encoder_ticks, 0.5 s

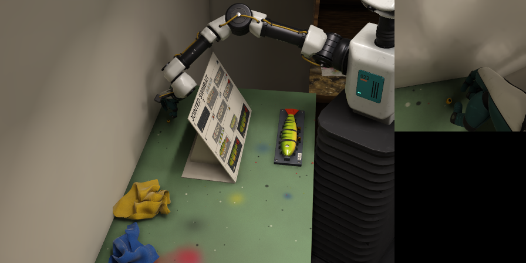R joints -35 112 70 -101 63 -72, 357 -681 38, -2 -5 -100, -28 -96 6, 13, tips 17 27 106, 17 66 108, 7 44 74, -10 40 66, -21 40 59. Torso joints 270. Base. Camera 1463 482 1226, -57 -53 -63, -64 76 -5
1647,3322,2846,894,2770,1230,13,17,27,106,17,66,108,7,44,74,-10,40,66,-21,40,59,270,0,0,2048

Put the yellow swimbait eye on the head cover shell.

1524,3371,2810,961,2689,1263,13,17,27,106,17,66,108,7,44,74,-10,41,65,-21,40,59,270,0,0,2048
